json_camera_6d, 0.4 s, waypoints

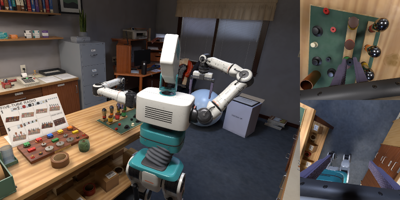R 353 -35 1420, -5 93 37, 91 20 -37, 128. L -269 67 1833, -5 93 38, -93 -18 33, 23. Base. Camera 884, 5 -93 -37
{"right": {"position": [0.353, -0.035, 1.420], "rotation": [0.414, -0.319, 0.852, 0.909, 0.200, -0.367], "gripper": 0.128}, "left": {"position": [-0.269, 0.067, 1.833], "rotation": [-0.370, 0.332, -0.868, -0.928, -0.183, 0.326], "gripper": 0.023}, "base": [0.000, 0.000, 0.000]}

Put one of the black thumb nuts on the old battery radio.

{"right": {"position": [0.353, -0.035, 1.420], "rotation": [0.414, -0.320, 0.852, 0.909, 0.200, -0.367], "gripper": 0.128}, "left": {"position": [-0.305, 0.081, 1.795], "rotation": [0.056, 0.376, -0.925, -0.997, -0.028, -0.071], "gripper": 0.000}, "base": [0.000, 0.000, 0.000]}
